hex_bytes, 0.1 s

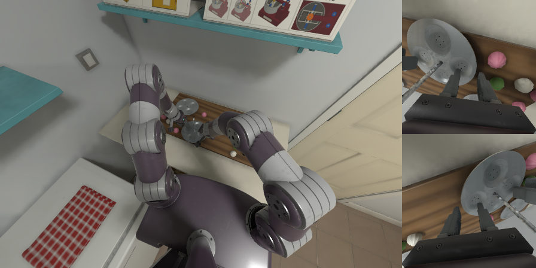R 30 691 447, -7 88 48, -87 -29 40, 39. L -107 694 514, 30 94 18, -89 20 41, 40. Base. Head 18 57. Camera 761, 0 84 54, 100 0 0

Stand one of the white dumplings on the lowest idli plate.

7E48107C080880E8019557F77F87D580080080093D800800800800800
